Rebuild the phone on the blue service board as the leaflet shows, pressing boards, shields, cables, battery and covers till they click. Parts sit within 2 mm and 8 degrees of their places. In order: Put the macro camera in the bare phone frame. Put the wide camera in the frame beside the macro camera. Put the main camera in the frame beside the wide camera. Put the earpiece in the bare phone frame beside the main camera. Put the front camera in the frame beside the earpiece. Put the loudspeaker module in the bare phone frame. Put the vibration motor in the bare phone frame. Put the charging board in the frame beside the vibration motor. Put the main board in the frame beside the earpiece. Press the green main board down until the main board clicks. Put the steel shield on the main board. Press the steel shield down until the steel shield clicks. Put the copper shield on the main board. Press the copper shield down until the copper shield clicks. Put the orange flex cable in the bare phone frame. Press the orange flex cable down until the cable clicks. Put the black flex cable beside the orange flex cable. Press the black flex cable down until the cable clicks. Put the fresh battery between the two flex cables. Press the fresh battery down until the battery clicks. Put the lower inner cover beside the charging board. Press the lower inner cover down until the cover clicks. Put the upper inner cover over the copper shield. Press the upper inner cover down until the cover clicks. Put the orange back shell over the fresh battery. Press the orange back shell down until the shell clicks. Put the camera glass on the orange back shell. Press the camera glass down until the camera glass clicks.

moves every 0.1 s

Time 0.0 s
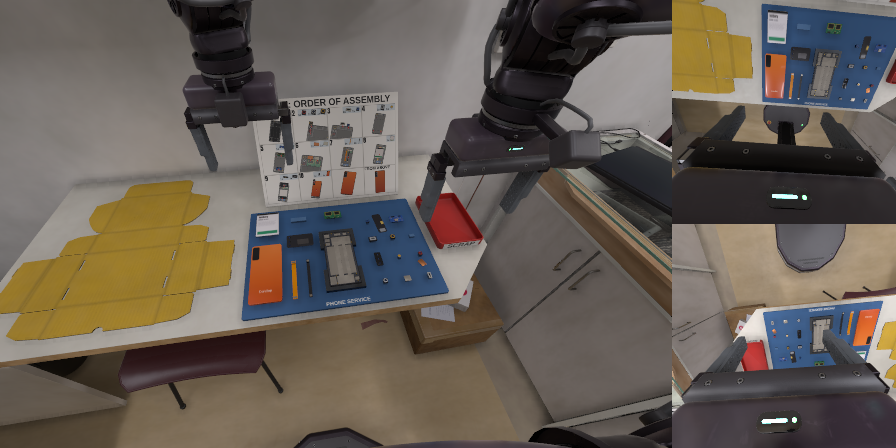C548 R545567318500600500401500486110e598493263 L466565343500600500599500514110e433493272

R499499499 L499500498
B501501505
B504503518
B508505535
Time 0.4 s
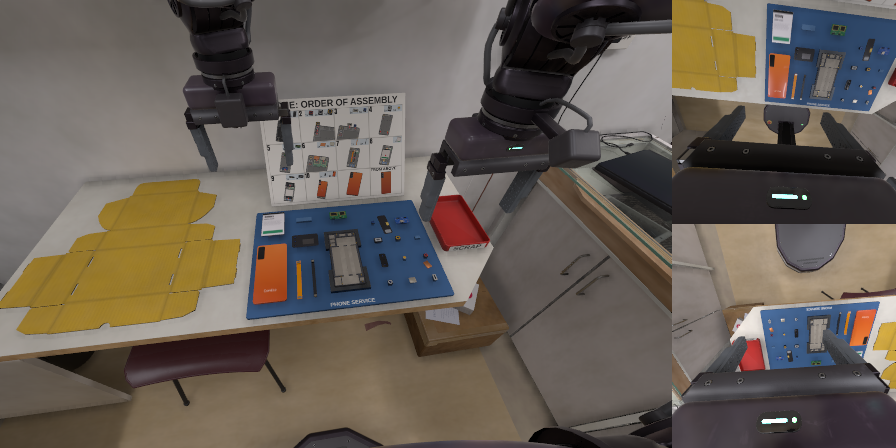C548 R545567319499600500401500486110e598493262 L465564343500600500599500514110e433493274

L496500500 B511507549
R496500500 B513509559
B514510565
B514510565
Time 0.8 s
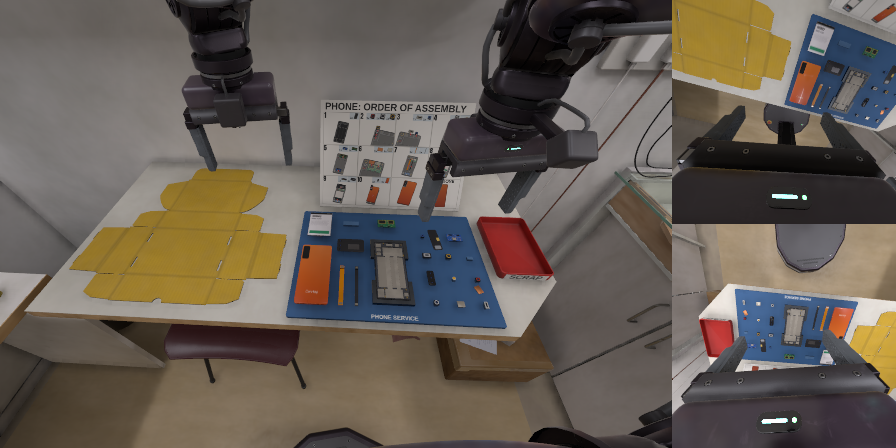C548 R545567318500600500401500486110e598493263 L465565343500600500599500514110e432493272

B513509559
B511508549
B507505536
B504503519
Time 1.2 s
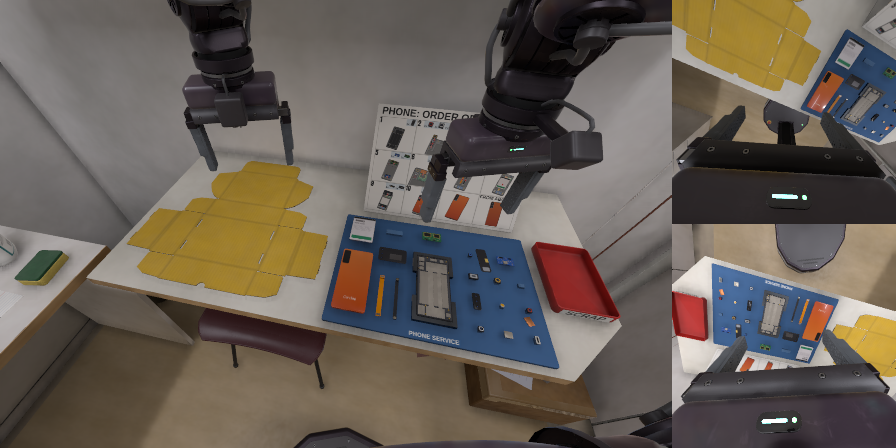C548 R546567318500600500401500486110e600493261 L466565343500600500599500514110e434493272

hold
L502499498
hold
hold
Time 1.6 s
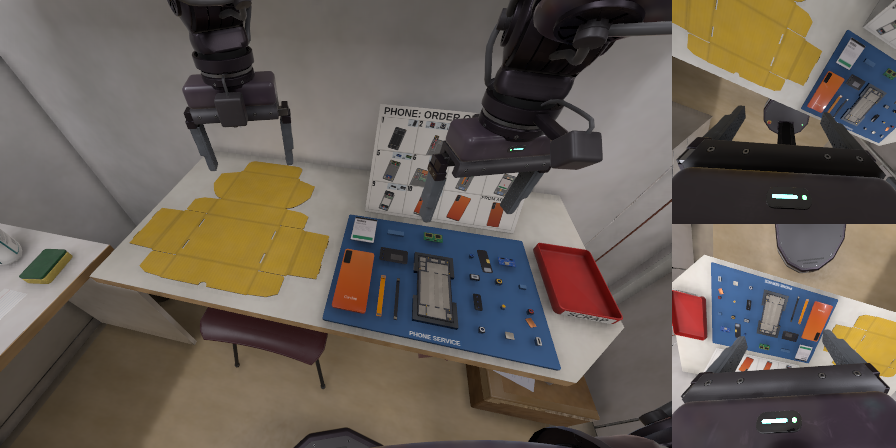C548 R545567318500600500401500486110e598493263 L465564343500600500599500514110e432493272

hold
hold
hold
hold
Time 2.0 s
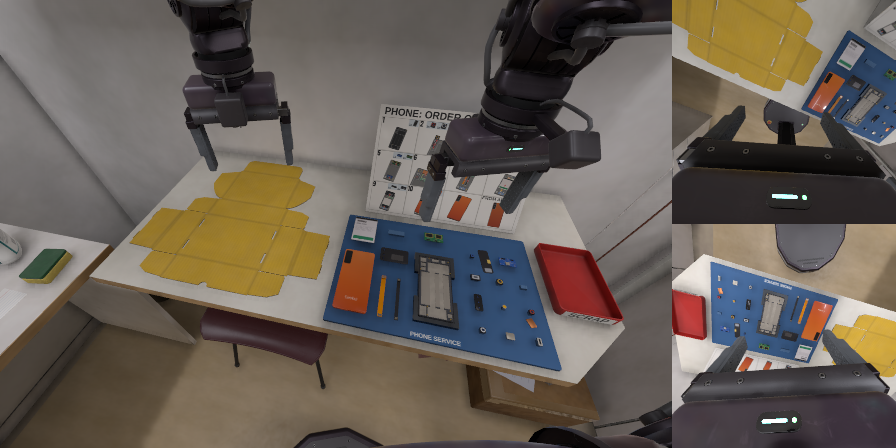C548 R545567318500600500401500486110e599493263 L465565343500600500599500514110e433493272

hold
hold
R501499499
R503499500501499500500
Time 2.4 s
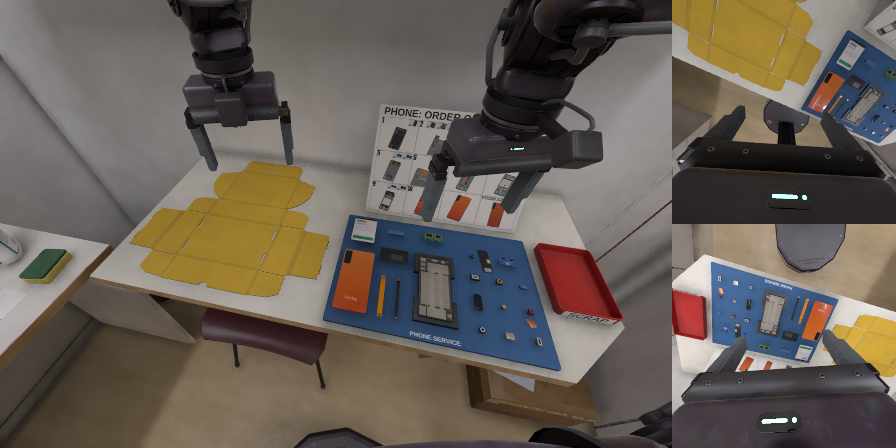C548 R546567318500600500401500486110e599493263 L465565343500600500599500514110e433493272

R506498501501497500500
R509497502502496500500
R512496502502496501500e504501492
R515496502502495501500e505501490
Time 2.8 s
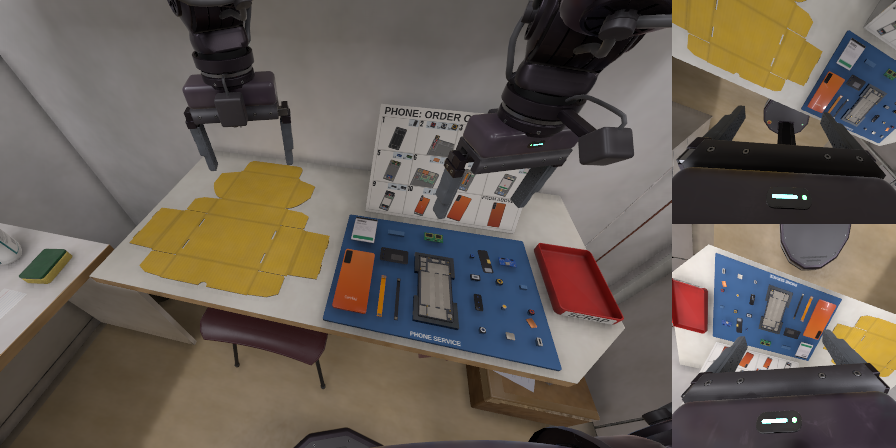C548 R551566320499600502402499480110e601494260 L465564343500600500599500514110e433493272

R518496503503494501500e507502490
R521497503504493501500e509504489
R523497502504492501500e510505487
R524497502504491501500e509506486
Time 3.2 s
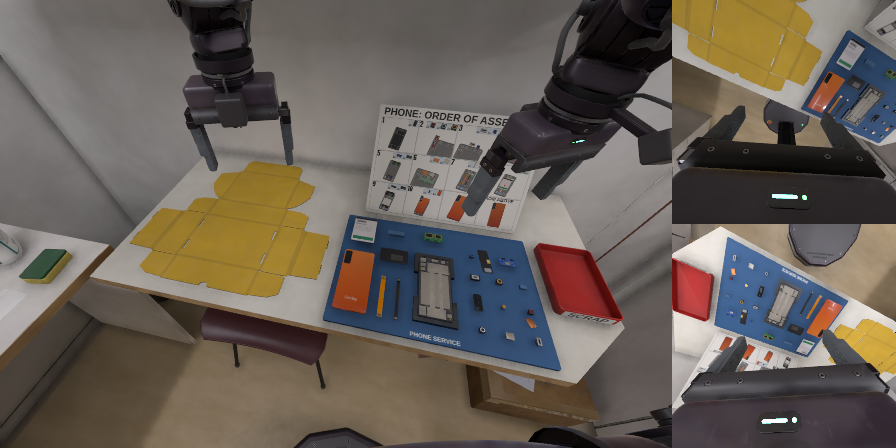C548 R561565322496600508405498469110e605496254 L465565343500600500599500514110e433493272

R525498501504489501500e510508486
R527500500504488501500e511509485
R527502499505487501500e513511484
R527503498505486501500e513513484
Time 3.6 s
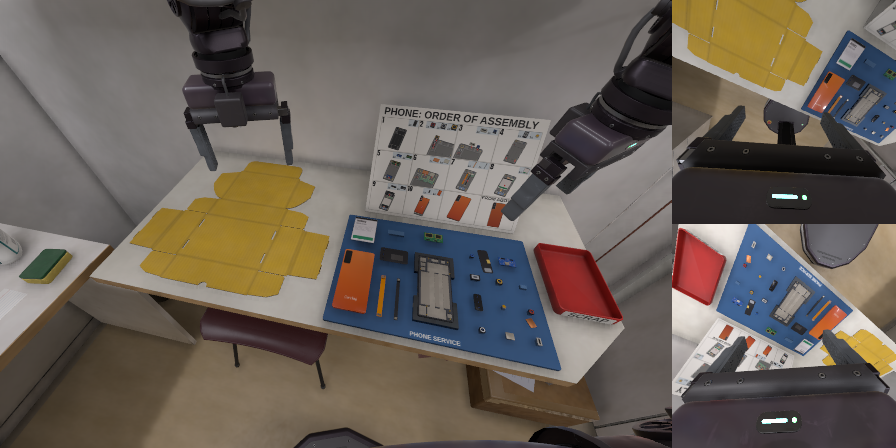C548 R573565322491599513413499451110e611501246 L465565343500600500599500514110e432493272

R527506497505484501500e513515485
R525509496505483501500
R522511495505481501500
R520514495505479501500
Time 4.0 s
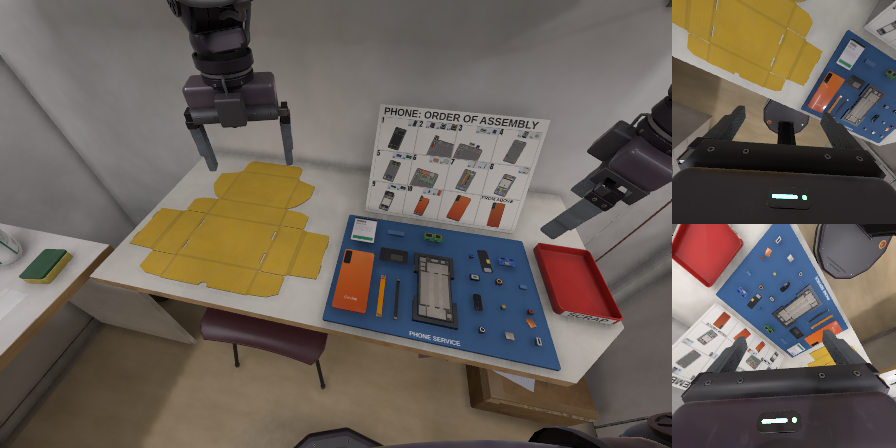C548 R584570321484597517430501429110e618509239 L465565343500600500599500514110e432493273

R517517495506478501500e513524491
R514519495507476500500e513527493
R509521495507474500500e512527496
R505523496507473500500e511527499
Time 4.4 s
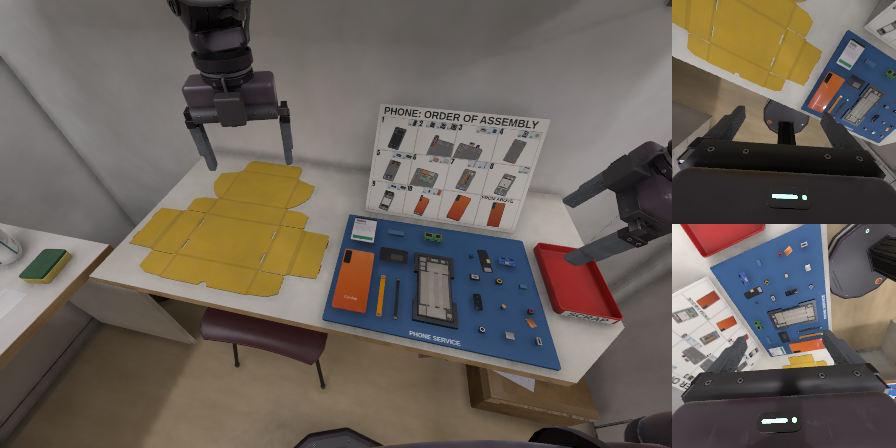C548 R589579320476595519461509408110e623521234 L465564343500600500599500514110e432493273

R500525497507471500500e511528502
R495526497508470500500e509528506
R491525499508468500500e509527508
R488525500509467499500e507526512
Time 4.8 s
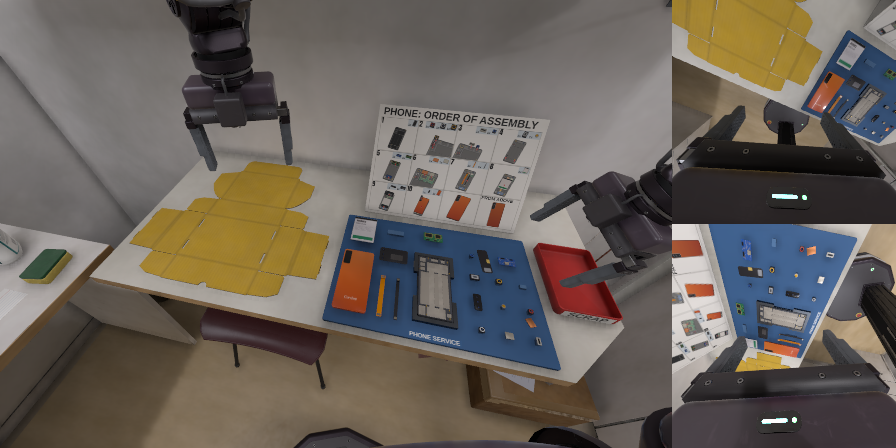C548 R587591320466593517508520402110e627533235 L465565343500600500599500514110e432493273

R485525500510466498500e506527514
R482523500511464498500e505525515
R480521500511464498500e503522518
R479520501511463497500e502519522
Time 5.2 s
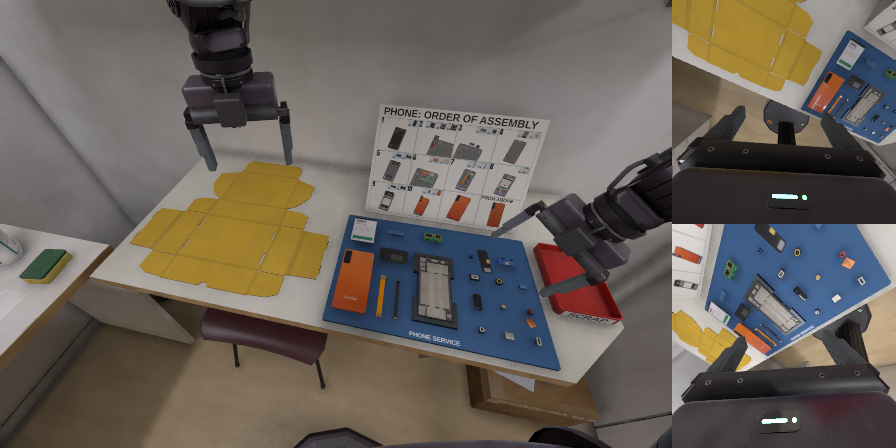C548 R579602320461591512557534425110e629544241 L465565343500600500599500514110e432493273

R479518501511463496500e501515523
R480517500511463496500e499511523
R481516500512463496500e499508522
R483513500512463495500e497505522
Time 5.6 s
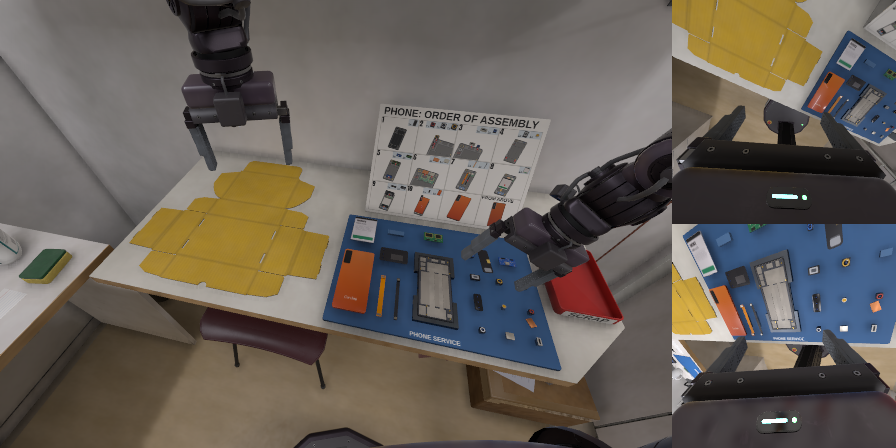C548 R571609321462592505589538475110e629549250 L465564343500600500599500514110e432493272

R485512500511464495500
R487511500510465494500
R490510500509466494500e496501521
R493508499509467493500e495495519 Le502501503
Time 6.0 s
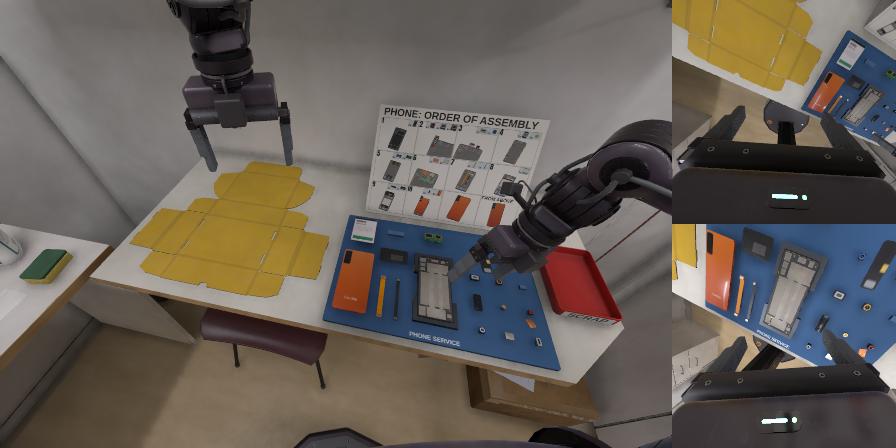C548 R566615321469595500591530529110e628550259 L465565343500600500599500514110e432493272

R496507500508468493500e495493517
R499505500509465492500e494491517
R502504500507468492500e494490516
R503504500505473493500e494489514
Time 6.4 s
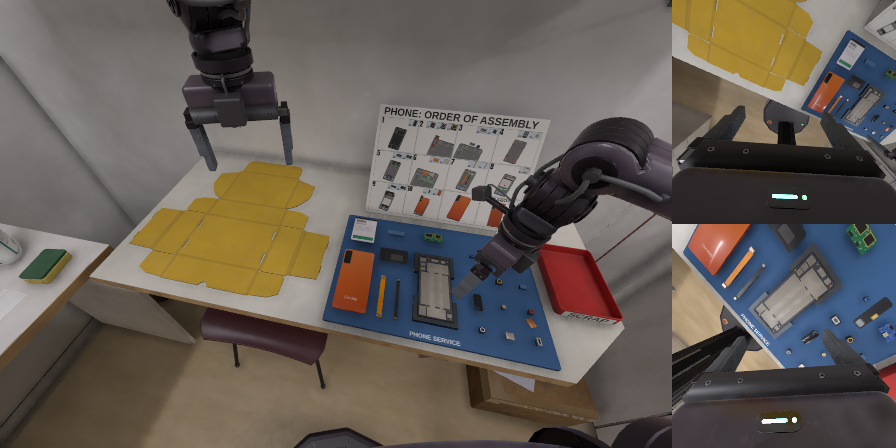C548 R566617322480598498569516570110e626547265 L465565343500600500599500514110e432493272

R504503501505476493500e494489512
R505502501504478493500e495489511
R506501500503480493500e495490510
R507500500502482494500e496490508
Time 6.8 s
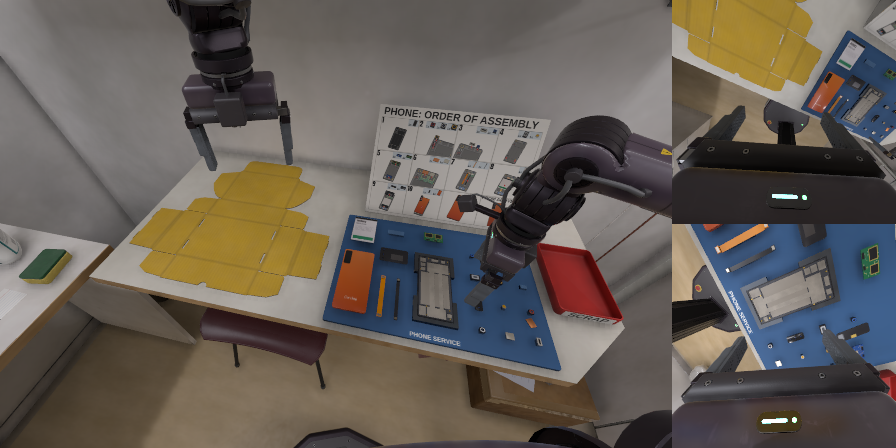C548 R569618323491600499543505590110e624542269 L465565343500600500599500514110e432493272

R507499500502484495500e496491506
R506499500502487495500e496492506
R505499500501489495500e497493506
R505499500500491496500e497492505
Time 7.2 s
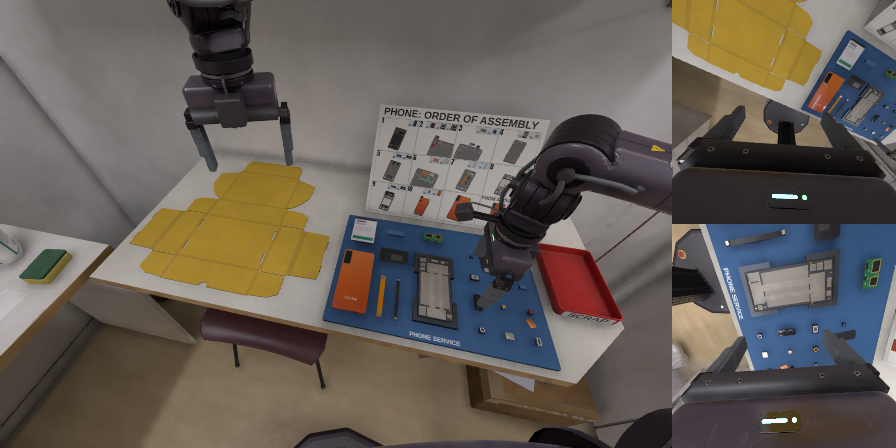C548 R572619323497600500527501596110e623539271 L465565343500600500599500514110e432493272

R504499500500494498500
R502498499501496499500
R501499498501498499500
R499499499500499499500
